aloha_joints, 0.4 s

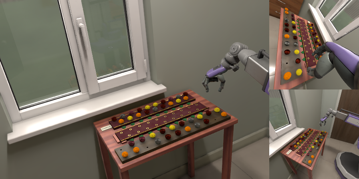R joints -6 103 109 30 -81 -55, 661 168 157, 1 -1 -100, 46 89 0, 44, tips 15 18 122, 24 77 123, 6 77 123, -8 31 77, -18 32 70. Torso joints 468. Camera -427 711 804, 88 -11 -46, -19 -97 -12
[-0.110, 1.794, 0.109, 0.522, -1.415, -0.962, 0.48, 0.015, 0.018, 0.122, 0.024, 0.077, 0.123, 0.006, 0.077, 0.123, -0.008, 0.031, 0.077, -0.018, 0.032, 0.070, 0.468]

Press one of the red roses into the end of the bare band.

[-0.124, 1.775, 0.112, 0.553, -1.439, -1.029, 0.50, 0.015, 0.017, 0.122, 0.024, 0.078, 0.123, 0.006, 0.078, 0.123, -0.009, 0.032, 0.077, -0.017, 0.032, 0.071, 0.468]
